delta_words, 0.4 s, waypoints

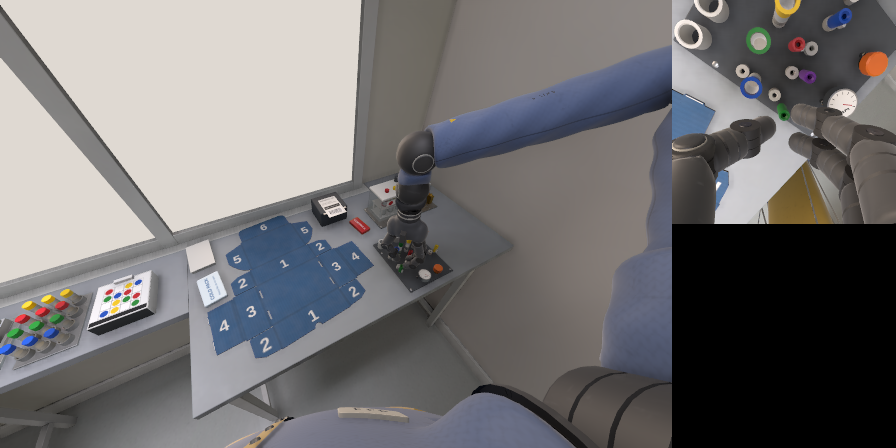R 211 585 429, 11 99 -5, 88 -12 -47, 13, tips 0 -19 175, 15 16 178, -15 16 177. Base. Camera 668, 0 71 71, 100 0 0

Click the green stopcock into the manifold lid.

R down 34 away 2 open 3t500499501i500502500m500502500 B500500500
